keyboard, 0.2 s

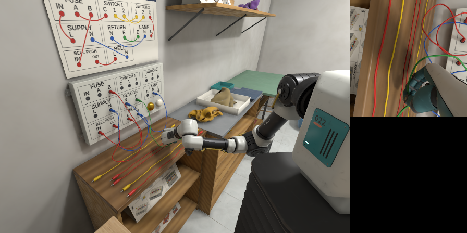R -24 567 778, 8 70 71, -99 16 -5, 0, tips 13 42 123, 20 47 117, 5 44 113, -10 40 66, -21 39 60. Base. Camera 1404, 0 47 88, 100 0 0

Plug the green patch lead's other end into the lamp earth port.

> thumb -3 -27 6 index 1 23 11 middle -1 15 10
